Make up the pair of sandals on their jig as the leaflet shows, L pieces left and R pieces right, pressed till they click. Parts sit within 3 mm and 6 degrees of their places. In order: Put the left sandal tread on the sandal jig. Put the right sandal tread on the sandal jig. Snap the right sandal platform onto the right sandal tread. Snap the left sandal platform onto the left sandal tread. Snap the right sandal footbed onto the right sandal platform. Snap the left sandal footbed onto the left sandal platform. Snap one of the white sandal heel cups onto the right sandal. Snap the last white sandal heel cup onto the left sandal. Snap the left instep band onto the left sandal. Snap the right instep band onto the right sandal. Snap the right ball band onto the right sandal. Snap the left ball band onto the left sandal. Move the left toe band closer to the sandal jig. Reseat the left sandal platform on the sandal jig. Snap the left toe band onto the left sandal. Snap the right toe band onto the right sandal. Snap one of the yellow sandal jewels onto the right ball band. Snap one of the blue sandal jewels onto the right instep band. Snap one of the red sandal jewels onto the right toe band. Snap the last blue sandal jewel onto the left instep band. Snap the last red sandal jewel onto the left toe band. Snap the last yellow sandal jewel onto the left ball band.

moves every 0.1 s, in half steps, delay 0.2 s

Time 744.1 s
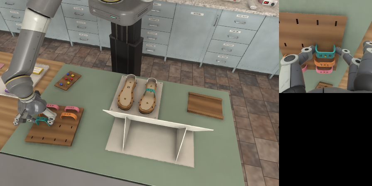C548 R396701377500600500400500508056t500459676i530611668m500538678r470610668e437561432

R510452502t500505499i500493504r500492504
R525436505i500497502m500493499r500495503
R551436512502500500500t500504499i500500499m500494499r500499500
R579448521502502500500i500502498r500504498
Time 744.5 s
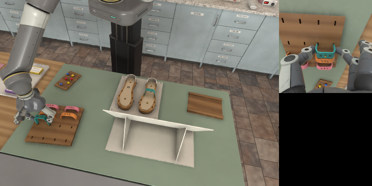C548 R397694378500600499400500508057t500459676i530602674m500539678r470600673e440552434

R599466527i500504498m500494499r500505497
R607482528502504500500i500505497r500506497
R608492530t500503500i500504498r500505497
R608498532502502498500i500503498m500495499r500504498
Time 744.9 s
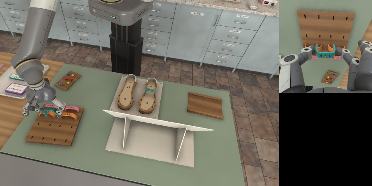C548 R415684382499600499400499509057t500458676i530605672m500539678r470603672e453538436

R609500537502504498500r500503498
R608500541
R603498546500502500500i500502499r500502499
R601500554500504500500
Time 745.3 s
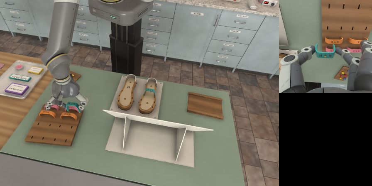C548 R440683390500600500401500512058t500458676i530608670m500539678r470608669e468531439

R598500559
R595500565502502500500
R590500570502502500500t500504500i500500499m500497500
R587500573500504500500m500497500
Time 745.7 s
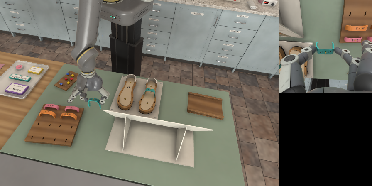C548 R462683402499600500401499515052t500460676i530610669m500535677r470610668e481525444

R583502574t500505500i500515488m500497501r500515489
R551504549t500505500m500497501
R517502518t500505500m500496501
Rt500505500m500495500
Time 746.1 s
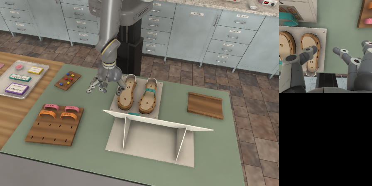C548 R481683418499600500401499517045t500464676i530617663m500532678r470618663e490521449

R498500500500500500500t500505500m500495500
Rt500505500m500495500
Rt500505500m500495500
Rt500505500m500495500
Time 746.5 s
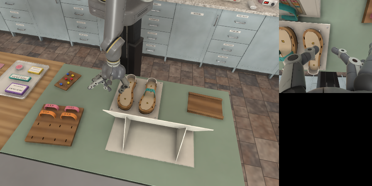C548 R482684419499600500401499517034t500470676i530624657m500527678r470623659e491521449

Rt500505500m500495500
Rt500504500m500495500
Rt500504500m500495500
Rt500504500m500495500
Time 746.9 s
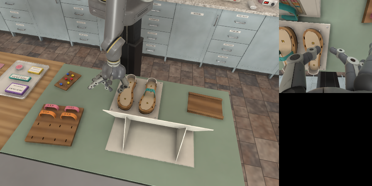C548 R482683419499600500401499517023t500475676i530624657m500521678r470623659e491521449

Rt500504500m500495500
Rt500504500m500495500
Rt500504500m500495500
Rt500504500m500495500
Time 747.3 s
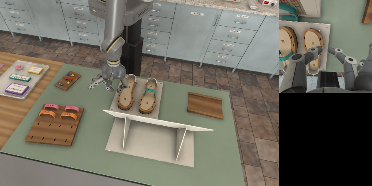C548 R482683419499600500401499517012t500479676i530624657m500515678r470623659e491521449

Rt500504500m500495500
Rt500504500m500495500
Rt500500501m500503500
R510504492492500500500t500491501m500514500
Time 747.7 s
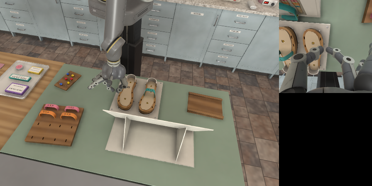C548 R482683419499600500401499517002t500484676i530624657m500510678r470623659e491521449

R524512481481500502500t500490500
R537518469471500504500m500510500
R547520461462500506500
R551522460460500506500
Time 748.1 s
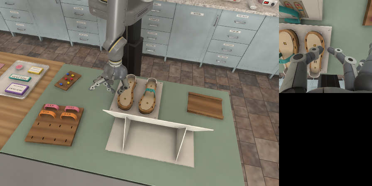C548 R484685417498600493401499517016t500479676i530624657m500519678r470623659e491521449

R554524458458500506500
R554524456456500505500
R554524458458498506500e552562476
R546520465464498505500
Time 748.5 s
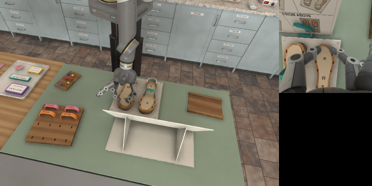C548 R496690405492592461401499517024t500475676i530624657m500523678r470623659e494531443

R536516475471500502500
R519508486481500502500
R507502495
R502502500498500500500
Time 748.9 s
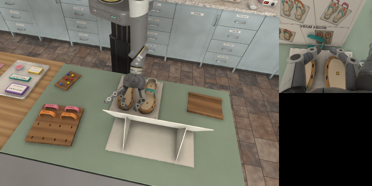C548 R505694398490580441401500517024t500475676i530624657m500523678r470623659e504541440

R500500500
hold
hold
R499514494
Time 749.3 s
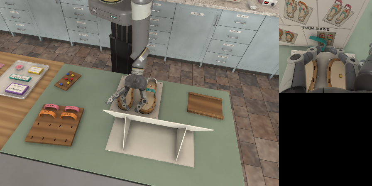C548 R505694397490579439401500517024t500475676i530624657m500523678r470623659e504541440

R497528485
R496530481
R497526483
R499520485
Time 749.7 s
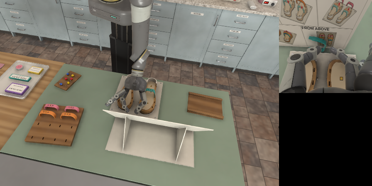C548 R505698395490579439401500517024t500475676i530624657m500523678r470623659e504546438

R499516487
hold
hold
R500500500
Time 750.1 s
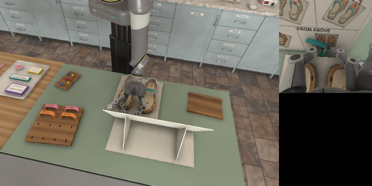C548 R505702392490579439401500517024t500475676i530624657m500523678r470623659e504549436

hold
Rt500504500m500495500
hold
Rt500505500m500495500
Rt500505500m500494500
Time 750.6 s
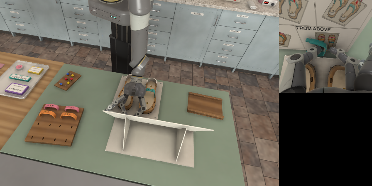C548 R505703392490579439401500517023t500476676i530624657m500522678r470623659e504549436

Rt500504500m500494500
Rt500505500m500494500
Rt500505500m500494500
Rm500494500
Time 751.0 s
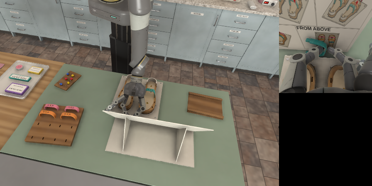C548 R505703392490579439401500517010t500481676i530624657m500515678r470623659e504549436

Rt500505500
Rt500501500m500498499
Rt500503499i500499501m500494497r500501499
Rt500505497i500496504m500490495r500498502
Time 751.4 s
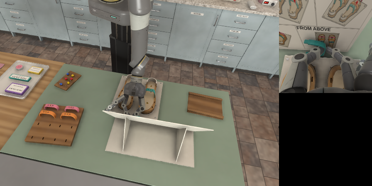C548 R505702392490579439401500517001t500485676i530624657m500509679r470623659e504549436

Rt500507497i500493506m500487494r500493505
Rt500504498i500492506m500492497r500491507
Rt500502499i500492506m500496498
Ri500492506
